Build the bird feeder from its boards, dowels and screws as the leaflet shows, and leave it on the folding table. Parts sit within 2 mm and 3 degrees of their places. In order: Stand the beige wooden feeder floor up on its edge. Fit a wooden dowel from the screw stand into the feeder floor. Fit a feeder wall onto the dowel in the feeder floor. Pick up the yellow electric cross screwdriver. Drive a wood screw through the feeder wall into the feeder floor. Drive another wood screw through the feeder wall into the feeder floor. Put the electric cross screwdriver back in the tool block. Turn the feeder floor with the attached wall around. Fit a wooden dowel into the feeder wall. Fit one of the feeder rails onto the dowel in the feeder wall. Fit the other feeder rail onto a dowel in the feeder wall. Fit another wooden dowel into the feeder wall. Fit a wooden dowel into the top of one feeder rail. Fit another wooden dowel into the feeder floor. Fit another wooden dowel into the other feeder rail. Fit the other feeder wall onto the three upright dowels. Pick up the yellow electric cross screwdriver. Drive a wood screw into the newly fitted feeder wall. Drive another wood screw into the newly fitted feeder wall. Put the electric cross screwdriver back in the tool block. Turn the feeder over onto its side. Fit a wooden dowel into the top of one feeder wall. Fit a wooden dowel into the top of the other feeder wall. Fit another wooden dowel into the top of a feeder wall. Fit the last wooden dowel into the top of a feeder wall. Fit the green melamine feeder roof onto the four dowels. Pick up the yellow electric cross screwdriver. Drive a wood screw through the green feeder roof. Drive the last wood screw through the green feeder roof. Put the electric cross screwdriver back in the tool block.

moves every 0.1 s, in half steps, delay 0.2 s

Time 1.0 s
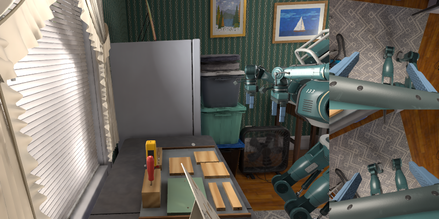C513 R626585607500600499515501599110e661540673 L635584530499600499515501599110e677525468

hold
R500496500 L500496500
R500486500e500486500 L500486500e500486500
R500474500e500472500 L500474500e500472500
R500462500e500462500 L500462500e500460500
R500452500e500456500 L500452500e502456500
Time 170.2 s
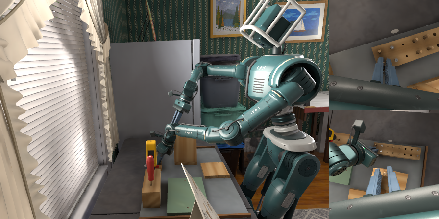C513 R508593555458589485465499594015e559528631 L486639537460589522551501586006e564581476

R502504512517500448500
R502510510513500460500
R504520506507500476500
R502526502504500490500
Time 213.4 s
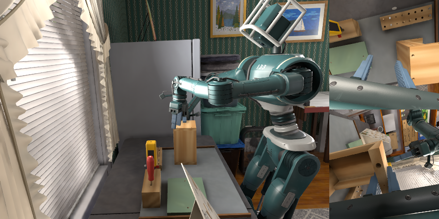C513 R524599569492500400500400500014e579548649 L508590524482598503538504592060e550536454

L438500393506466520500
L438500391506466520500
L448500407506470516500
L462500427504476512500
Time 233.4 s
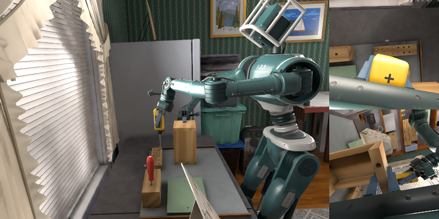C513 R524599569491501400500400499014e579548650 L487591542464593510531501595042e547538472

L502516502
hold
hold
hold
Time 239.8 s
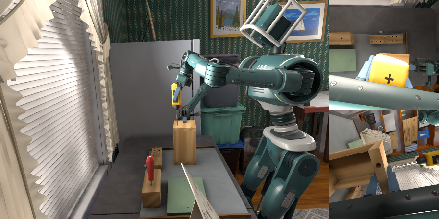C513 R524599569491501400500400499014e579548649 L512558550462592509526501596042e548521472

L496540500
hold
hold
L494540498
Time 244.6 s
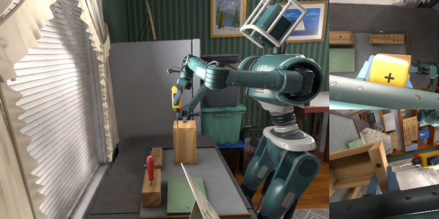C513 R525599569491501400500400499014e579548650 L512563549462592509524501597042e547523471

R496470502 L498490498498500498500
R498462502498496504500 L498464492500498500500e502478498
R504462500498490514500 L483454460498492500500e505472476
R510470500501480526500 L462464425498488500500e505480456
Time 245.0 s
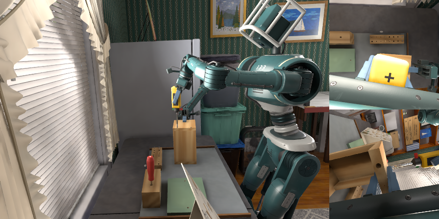C513 R524597569491504400498400496015e580545651 L511561549462592509524500597042e547521471

R514472502509468540500 L448492409500488500500e507500436
R520472504513458552500 L444514407500490502500e507514436
R526474507513454558500 L444532407500490502500e509524436
R530482511511452558500 L444540407500490500500e511526440
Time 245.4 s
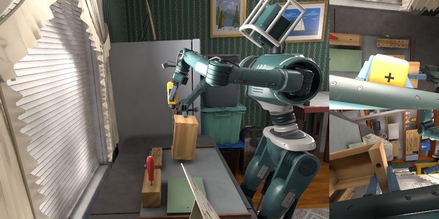C513 R526591570504507400516402493014e578542651 L504556537462592506518501598042e548519463

R530492513509452558500 L446546409500492500500e511528448
R530500515509450558500 L448550411498492500500e515526450
R530508517507450558500 L452556415500492500500e513528458
R530514519505448556500 L454562419500492500500e513532462
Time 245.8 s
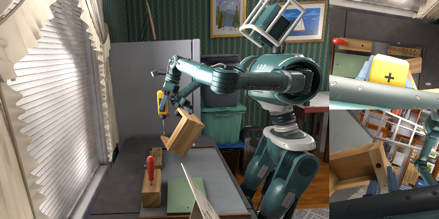C513 R532587572534528410561421499014e574536648 L491565515461592503511501599042e551526448

R526520521505448554500 L460570423500492502500e511534470
R524526521505446554500 L468578427500492502500e513534470
R520528520503446554500e496484498 L477580442500492502500
R516530520503444554500 L487572458500494500500
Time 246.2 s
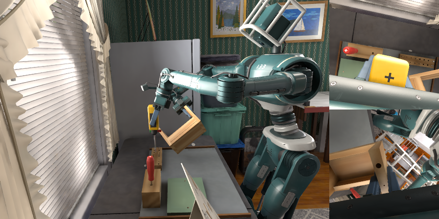C513 R538591576550551430584450523014e572533646 L482580498461592500505502600042e554533441

R512536520503444552500 L494550478
R508540520503444552500 L500528492
R502540518503442550500 L502508502
R498540516505442550500 L502500502
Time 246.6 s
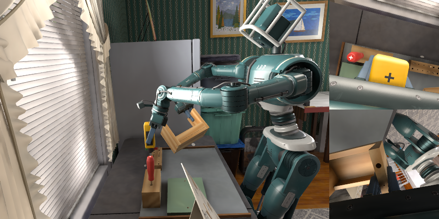C513 R541597580551570451582477552014e571530645 L479593491462592499502502600042e555538439

R494540512507442548500e496490496
R490538508507444546500e496490496
R484538504507442546500e492490492
R482538500509442546500
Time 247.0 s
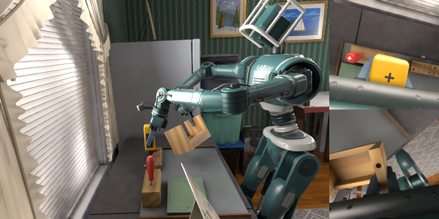C513 R540608584536591479552499585014e569528644 L479594491462592499502502600042e555539439

R480540496511442544500
R480540492509446540500
R486534492503466526500
R496526496500486510500
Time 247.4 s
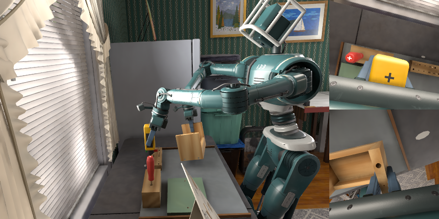C513 R536617584509600499511500599014e566527641 L479594491462592499502502600042e555538439

R502514500
hold
hold
hold
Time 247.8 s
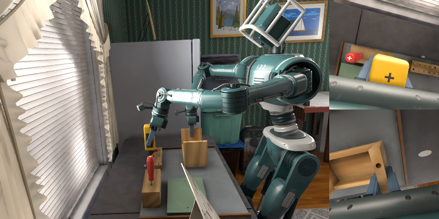C513 R535622583501600502500498600014e565529640 L479594491462592499502502600042e555538439

hold
hold
L502498498
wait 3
R500508496494500502500 L502504502
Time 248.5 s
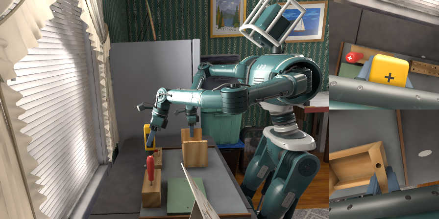C513 R535622583501600501500499600014e565529640 L479594491462592499502502600042e555538439

R502518494490498504500 L504510502500498502500
R502520496 L504518502
R502512498 L502520500
L502520500
L500518500
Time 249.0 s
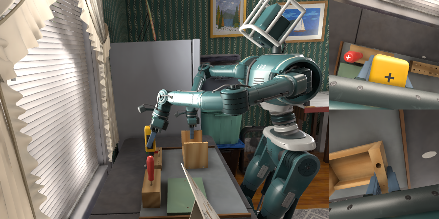C513 R535625582499600498499502600014e566531640 L480596491461592499501502600042e556540439

L500516500
R502500500494500500500 L500510500
L502504500
hold
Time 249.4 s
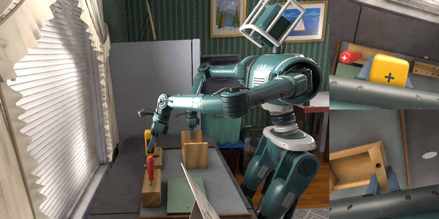C513 R535626582499600499499501600014e565531640 L480601491461592499501502600042e556542439

hold
hold
hold
R502502498498500500517 L500512500
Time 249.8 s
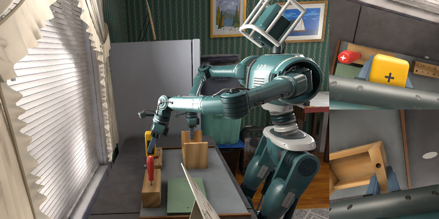C513 R535626582499600498499502600014e566531640 L480602491461592499501502600042e556542439

L500528500
L502546500
R500496500 L500550500
R500484500 L502538500
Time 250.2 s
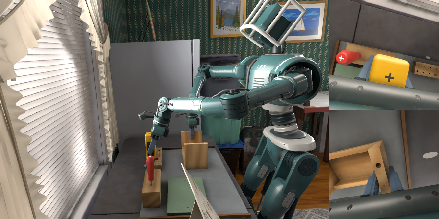C513 R535626582499600498499502600030e566532640 L480606491461592499501501600042e556545440

R498466502 L500520500500498500524
R500446502 L500506500
R496430500500500502490 L502502500500500500500
R474428493500500512500e508462504 L502502500
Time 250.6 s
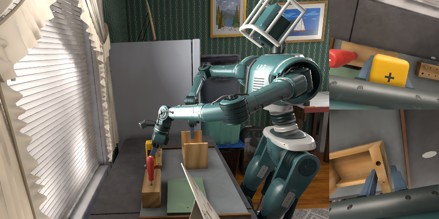C513 R535621582499600497499503600031e567529642 L480613491461592499500501600050e556548441

R446436483502502522500
R419470472501502524500
R399504466499500524500 L500498500
R393528464500500522500 L506486500
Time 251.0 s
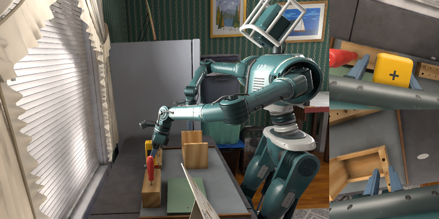C513 R527607580488599498500502600021e566523640 L480613491461592499501501600066e556548441

R395540464500500520500 L514470500
R399550464500500520500e453532433 L522448498
R405558466500500520500 L526434501
R411566468502500522500 L530426501
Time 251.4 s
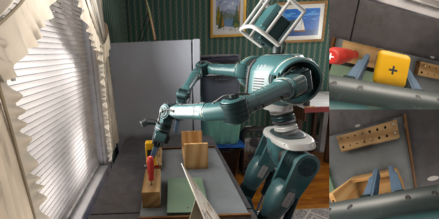C513 R505613573474597497499502600021e557528628 L482609491461592499501501600066e557546438

R421574472501502524500 L532426501e509462474
R442570481500502522500 L526438501
R466558489500500516500 L518454500
R486534496500500510500 L510476502
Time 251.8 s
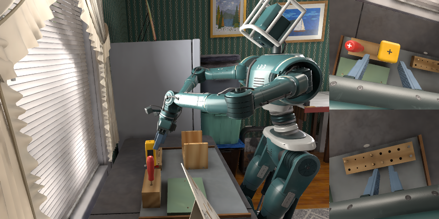C513 R490625567462592499500502600021e552536618 L487595491460592499501501600066e558540434

L504490500
hold
hold
hold
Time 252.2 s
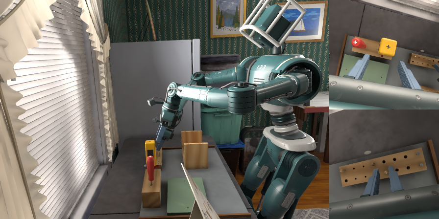C513 R485633565455589499500502600021e551542614 L490589491460592499500501600066e559537433

R500510500
R500520502502498500500
R500526502
R498528502
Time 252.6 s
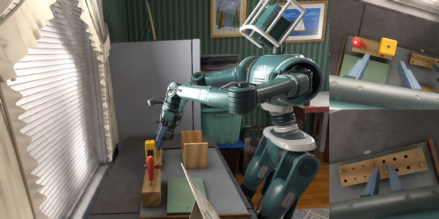C513 R485635566455589498500502600021e551543614 L490589491461592499500501600066e559537433

R500522500
R500514500
hold
hold
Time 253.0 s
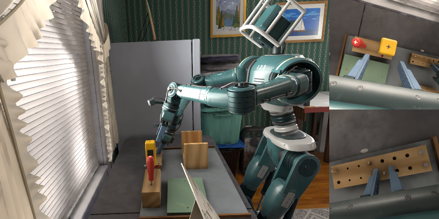C513 R485640566455589499499501600021e551547612 L490589491461592499500501600066e559537433

R500500500502500500478
hold
hold
hold
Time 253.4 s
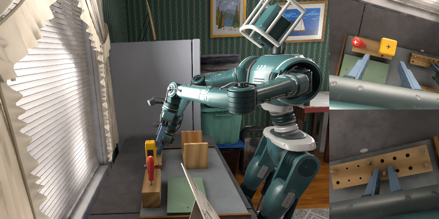C513 R485640566455589500499500600014e551547612 L490589491461592499500501600066e559537433

hold
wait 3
R500494500 L508512518500504502460
R500486500 L519526538500512504460
R500474500 L531544561502520508462
